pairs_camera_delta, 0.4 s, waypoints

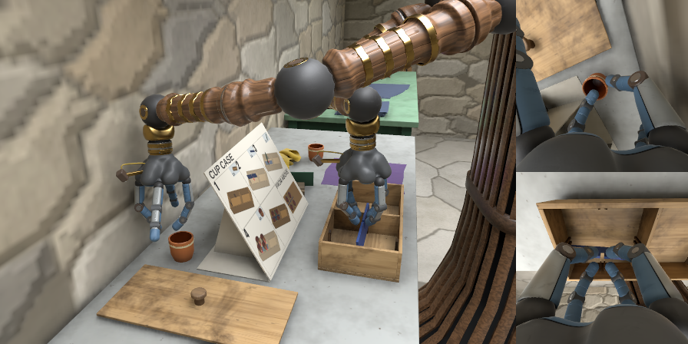R 262 108 1073, 9 93 36, 89 -24 39, 27, tips 0 -23 179, 23 0 179, 0 23 179, -23 0 179. L -231 131 1085, 4 98 18, -100 5 -3, 26, tips 0 23 179, 146 0 158, 0 -23 179, -146 0 158. Base. Camera 624, -3 -93 -38

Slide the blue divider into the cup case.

R: position x=+4 y=+21 z=+10 grip=-1 thumb thumb_x=+0 thumb_y=+0 thumb_z=+0 index index_x=+1 index_y=+0 index_z=+0 middle middle_x=+0 middle_y=+0 middle_z=+0 ring ring_x=+0 ring_y=+0 ring_z=+0 | L: position x=+0 y=+0 z=+0 rotation rx=-0.1 ry=+0.0 rz=+0.0 grip=+1 thumb thumb_x=+0 thumb_y=+0 thumb_z=+0 index index_x=+1 index_y=+0 index_z=+0 middle middle_x=+0 middle_y=+0 middle_z=+0 ring ring_x=-1 ring_y=+0 ring_z=+0
